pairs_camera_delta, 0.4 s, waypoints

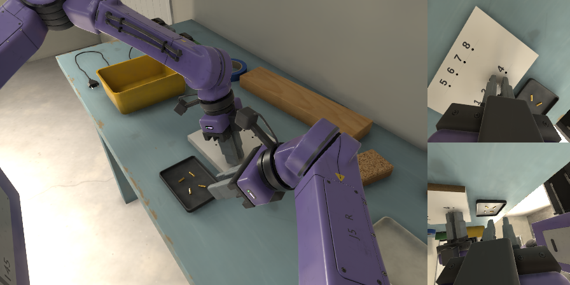R 14 76 551, -60 29 75, -51 59 -63, 20. L 46 29 688, 28 80 53, -50 59 -63, 14. Camera 1332, -4 -75 -66

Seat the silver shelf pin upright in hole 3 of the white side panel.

R: position x=-1 y=+0 z=+0 rotation rx=+0.0 ry=-0.1 rz=-0.1 | L: position x=-3 y=-16 z=-12 rotation rx=-0.1 ry=+0.0 rz=+0.0 grip=+15
